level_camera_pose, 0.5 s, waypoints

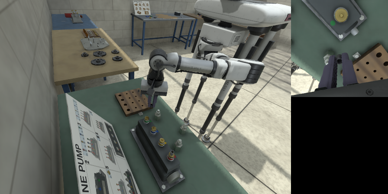R 63 437 477, 0 100 0, -100 0 3, 11. Base. Camera 596, 5 64 77, 100 -8 0
R516609369500600500400500503011 B500500500

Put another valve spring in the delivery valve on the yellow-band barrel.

R523601336500600500400500503000
